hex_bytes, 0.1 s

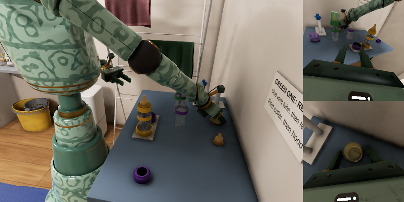R 299 476 724, 61 73 30, 44 0 -90, 72. L -125 379 886, 75 16 -65, -65 0 -76, 40. Base. Camera 502, 1 48 88, 100 -2 0

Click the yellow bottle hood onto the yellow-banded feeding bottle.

8047FF7FE800800800952800800800800800800A37800800800
